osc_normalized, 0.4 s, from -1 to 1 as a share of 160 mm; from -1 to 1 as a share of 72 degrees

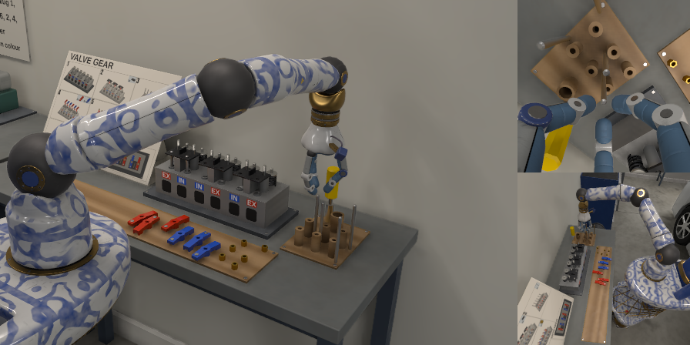R 551 -290 136, 0 0 -100, -34 94 0, 20, tips 0 -18 146, 15 9 147, -16 9 147. Base. Camera -567 -798 737, 78 46 -43, 52 -85 4

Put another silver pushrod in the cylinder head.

[0.001, -0.002, -0.116, 0.000, 0.000, 0.000, 0.71, 0.000, 0.000, 0.000, 0.000, 0.000, 0.000, 0.000, 0.000, 0.000, 0.000, 0.000, 0.000]
